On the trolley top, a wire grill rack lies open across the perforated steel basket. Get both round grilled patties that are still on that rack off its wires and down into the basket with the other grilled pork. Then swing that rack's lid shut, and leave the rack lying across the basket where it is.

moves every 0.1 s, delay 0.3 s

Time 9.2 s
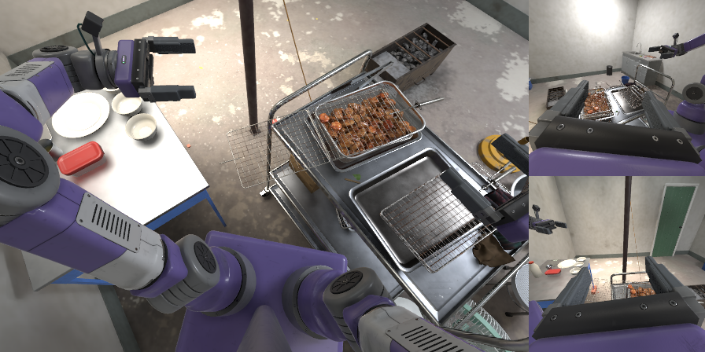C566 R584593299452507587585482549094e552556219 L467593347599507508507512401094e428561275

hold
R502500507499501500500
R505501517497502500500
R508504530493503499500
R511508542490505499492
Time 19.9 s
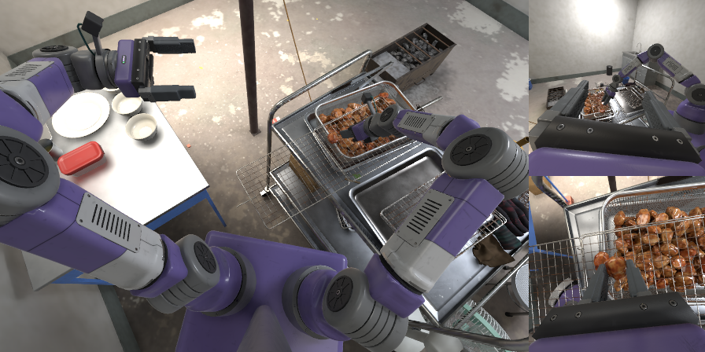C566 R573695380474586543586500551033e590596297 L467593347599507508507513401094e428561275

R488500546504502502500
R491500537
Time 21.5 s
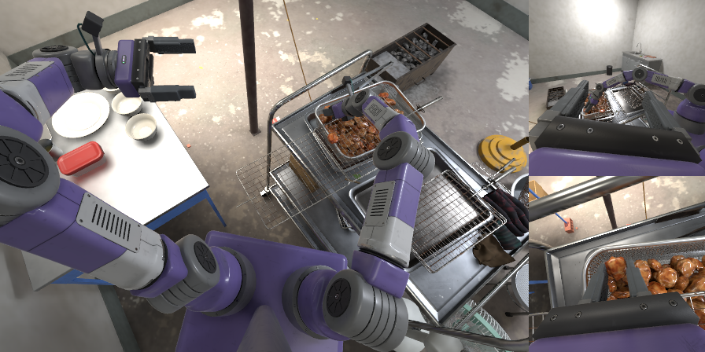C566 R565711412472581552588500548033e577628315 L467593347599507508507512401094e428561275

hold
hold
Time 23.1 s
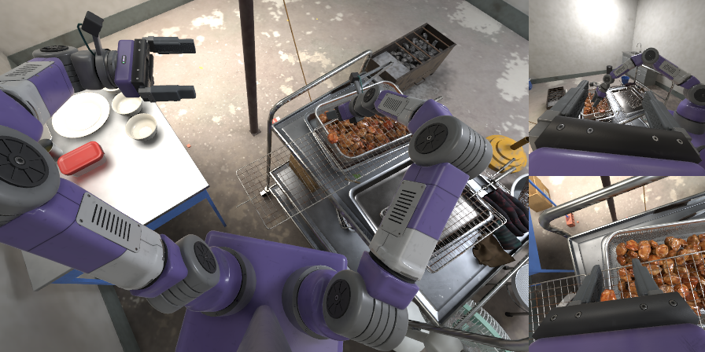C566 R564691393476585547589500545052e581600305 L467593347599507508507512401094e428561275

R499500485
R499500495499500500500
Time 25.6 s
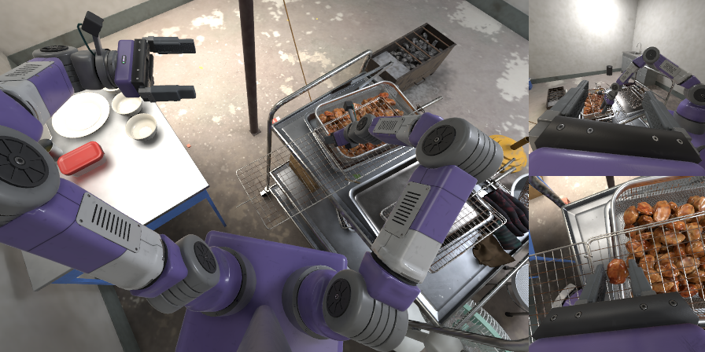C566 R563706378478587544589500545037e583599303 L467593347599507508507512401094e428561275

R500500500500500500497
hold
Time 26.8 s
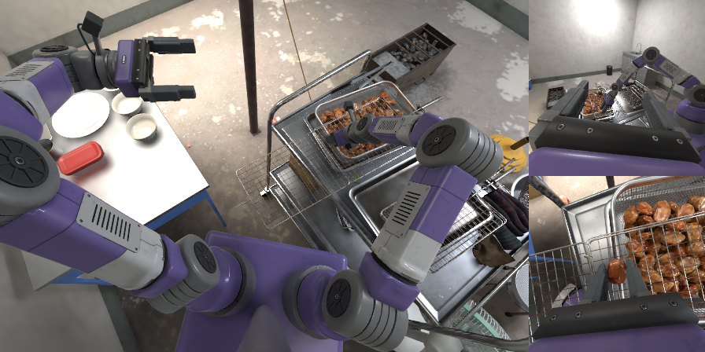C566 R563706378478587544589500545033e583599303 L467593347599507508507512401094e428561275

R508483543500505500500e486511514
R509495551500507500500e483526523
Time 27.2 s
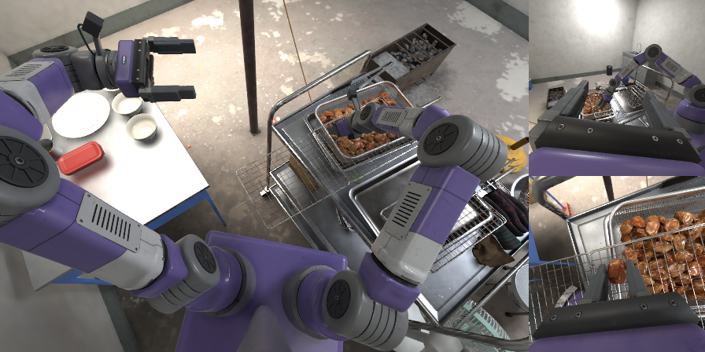C566 R564696385479587545590500543033e581595303 L467593347599507508507513401094e428561275

R507501542501505500500
R506500530
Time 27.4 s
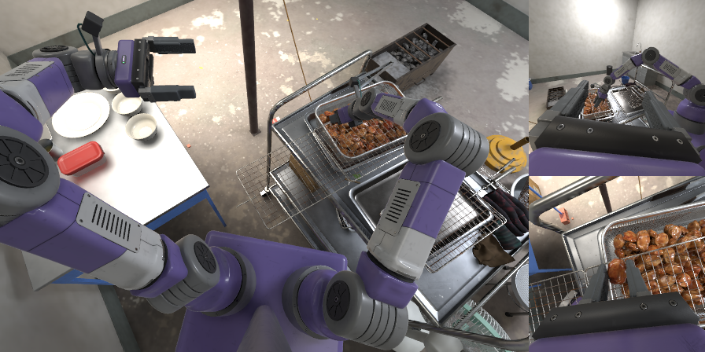C566 R566694395481587545592500539033e577600307 L467593347599507508507512401094e428561275

R503500516501502500500
hold
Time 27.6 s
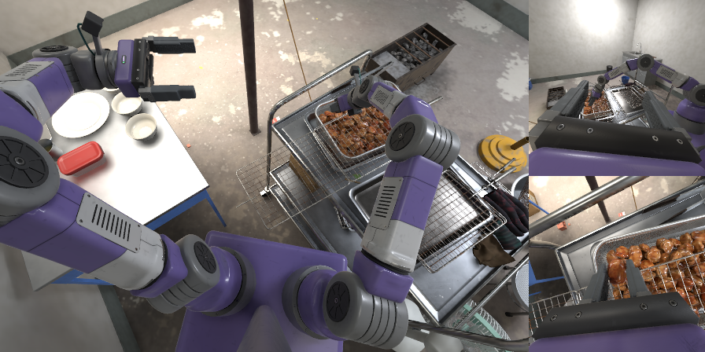C566 R568695407482587546594501535033e573610313 L467593347599507508507512401094e428561275

hold
hold
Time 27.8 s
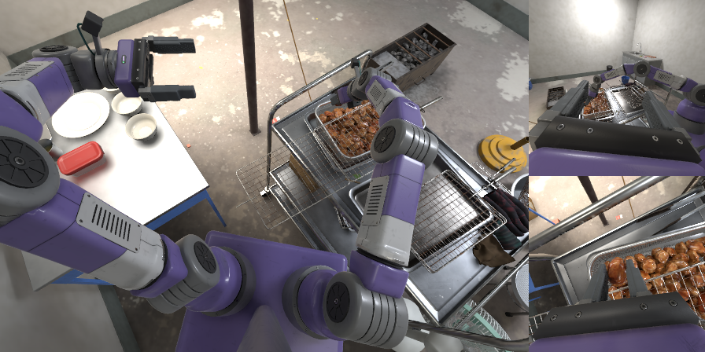C566 R569695413484587547595501532033e570618316 L467593347599507508507512401094e428561275

R500511500
R500523500
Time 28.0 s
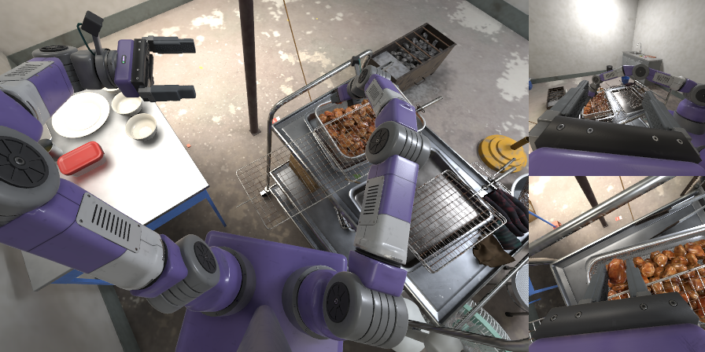C566 R569695415484587547595501531033e570619317 L467593347599507508507512401094e428561275

R500533500
R500535501
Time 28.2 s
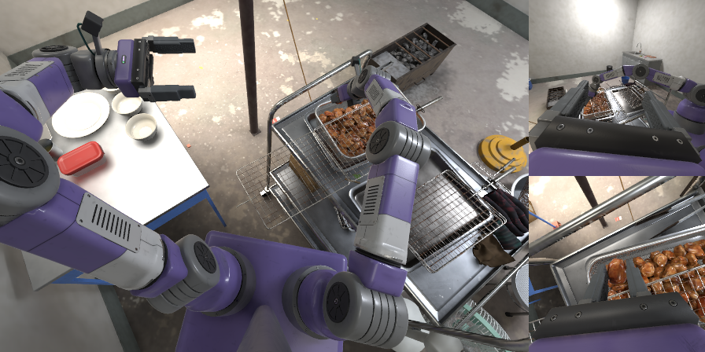C566 R570695415484587548595500531033e570619317 L467593347599507508507512401094e428561275

R500530500
R501521500500500500516
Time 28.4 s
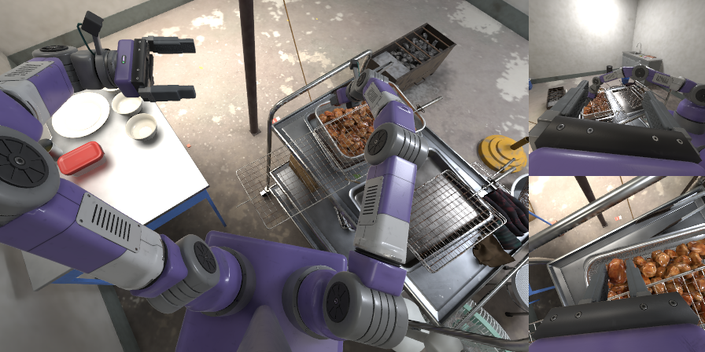C566 R570700415484587547595500531033e570622317 L467593347599507508507512401094e428561275

R500511500
hold
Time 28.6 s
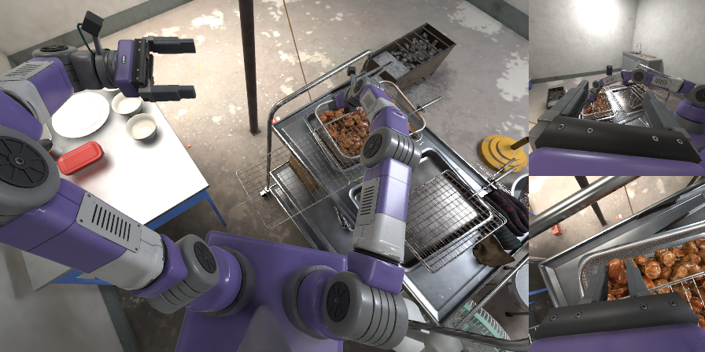C566 R569707415484587547595500531033e569628318 L467593347599507508507512401094e428561275

hold
hold
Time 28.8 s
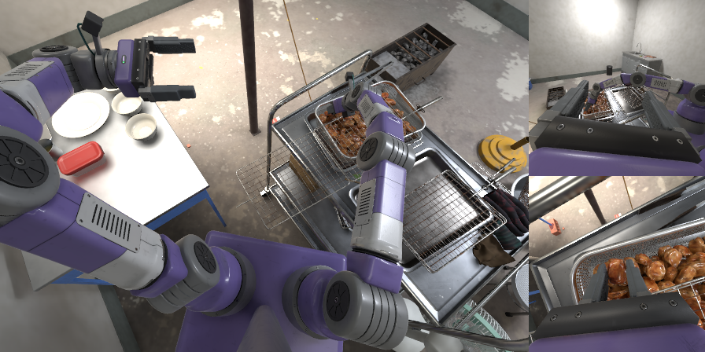C566 R570712415484587547595500531033e569633318 L467593347599507508507512401094e428561275

hold
hold
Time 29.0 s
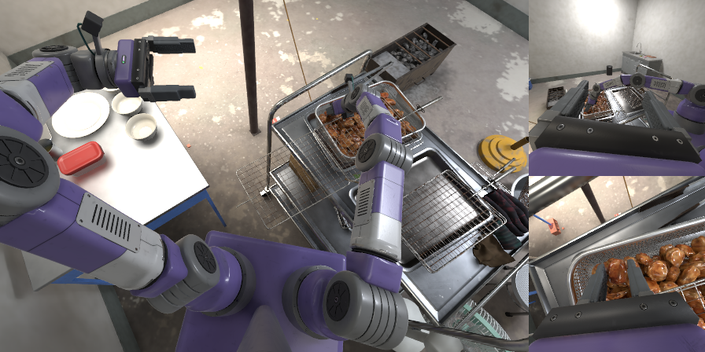C566 R570713415484587547595501531044e569634318 L467593347599507508507512401094e428561275

hold
R500491500
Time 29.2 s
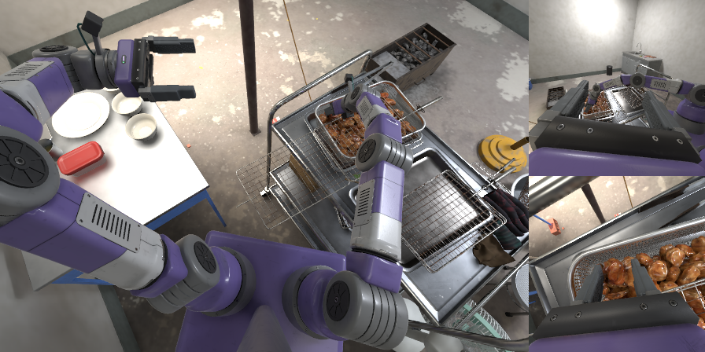C566 R570713415484587547595500531049e569633318 L467593347599507508507512401094e428561275

R500480500500499499500
R500465501502496499500
R499457498505492499500
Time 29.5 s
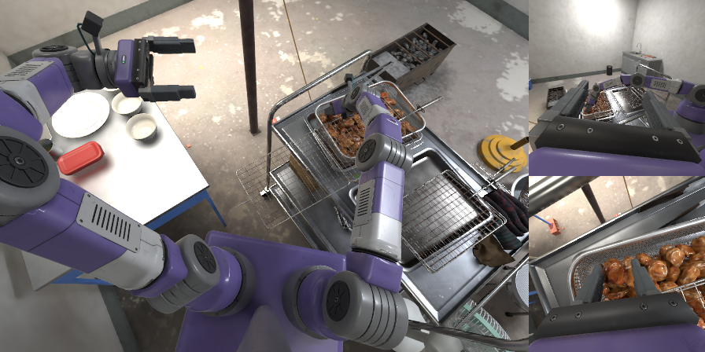C566 R570713415484587547595500531049e569633318 L467593347599507508507512401094e428561275

R498457488508487499500
R496463477510484498503
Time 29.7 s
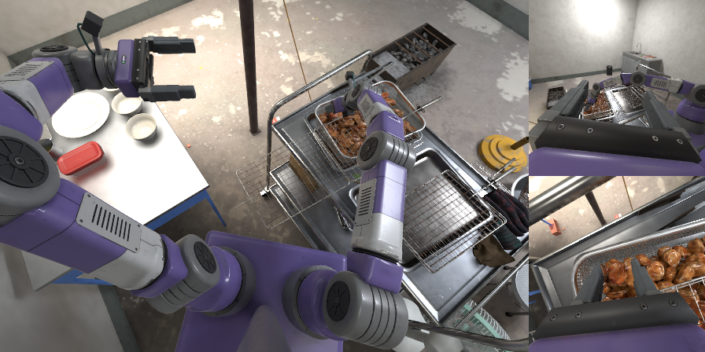C566 R569709415484587548595500532049e569630318 L467593347599507508507512401094e428561275

R493475465512481497500
R490489453513478497500
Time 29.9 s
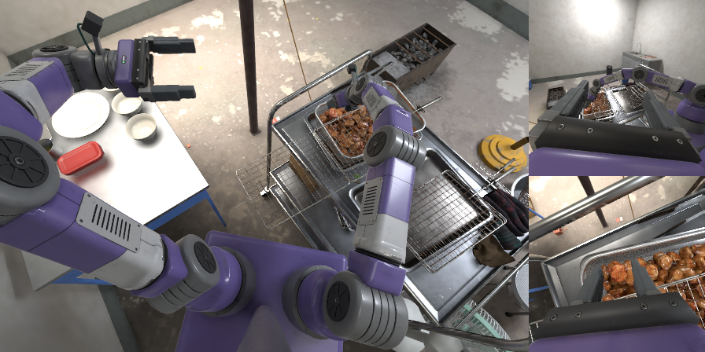C566 R569700415482585550593498537049e571622317 L467593347599507508507512401094e428561275

R488498446514475497493
R488499445515474497500e558506454
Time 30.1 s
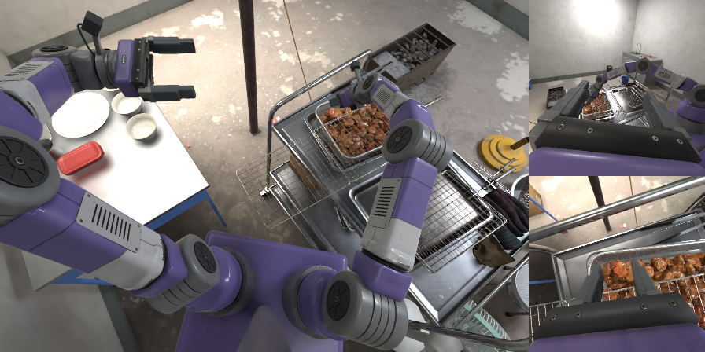C566 R569692410478582553588493547049e577611311 L467593347599507508507512401094e428561275

R488499446515474497489
R488499446515474498500
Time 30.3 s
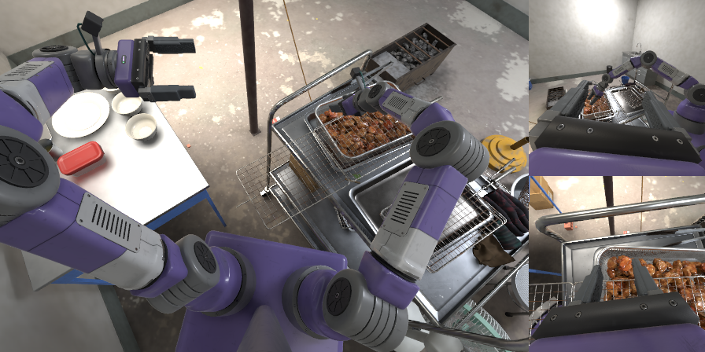C566 R567689400471577557579486559052e587604303 L467593347599507508507512401094e428561275

R488500447515474498491
R489500447516475498500
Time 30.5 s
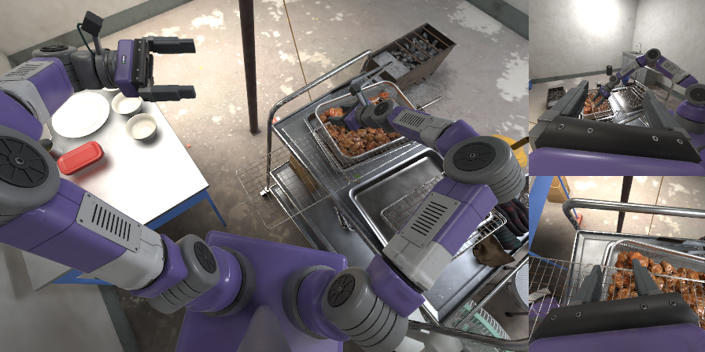C566 R564689389462572559566476571052e599604294 L467593347599507508507512401094e428561275

R489500447516475497497
R489500445516474497500e525537452
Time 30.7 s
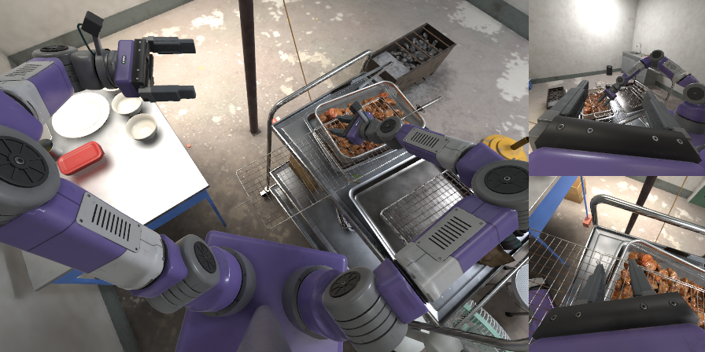C566 R561688377453566558551466579041e609608284 L467593347599507508507512401094e428561275

R489501444515474498500
R489501443515474498500
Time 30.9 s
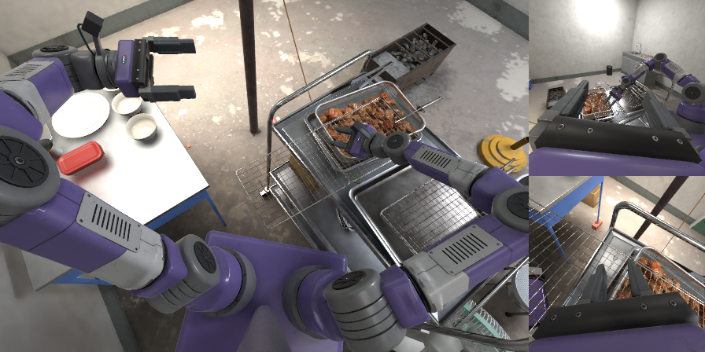C566 R558688366444561556535456583037e616614273 L467593347599507508507512401094e428561275

R489502441515474497500
R489502438515475497500
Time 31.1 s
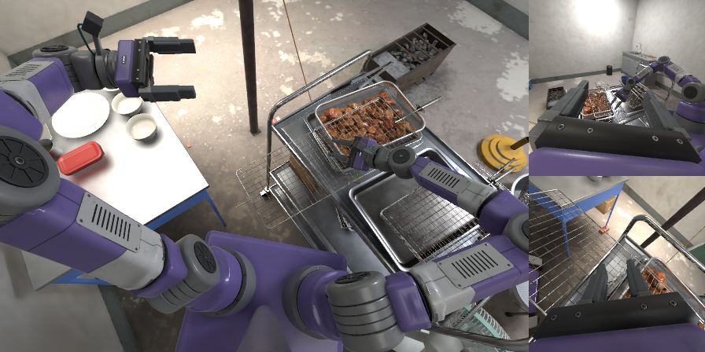C566 R556688354436556552518445582034e622620263 L467593347599507508507512401094e428562275

R489503442517478499500e502530452
R491504451521481503500e497545451
